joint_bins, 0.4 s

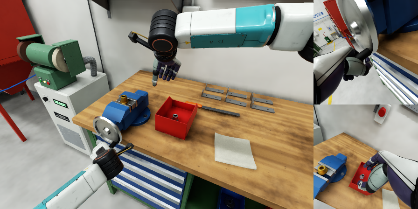R joints 110 45 -106 103 -117 81 -69, 598 -204 1188, 18 18 -97, 71 -71 0, 45, tips 15 17 122, 21 78 123, 4 78 123, -12 78 120, -27 80 107. L joints 37 18 -65 85 -9 -72 100, 578 28 862, 30 -17 -94, -85 -49 -19, 0, tips 35 -64 102, 18 -32 75, 5 -29 74, -8 -26 69, -19 -28 64. Torso joints 520. Camera 114 -30 1445, 77 -26 -59, -32 -95 0

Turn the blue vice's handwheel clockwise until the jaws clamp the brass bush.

128 129 128 129 128 128 128 124 128 128 128 128 128 128 128 128 128 128 128 128 128 128 128 148 142 137 116 156 145 108 0 128 127 129 128 128 128 128 128 128 128 128 128 128 128 128 128
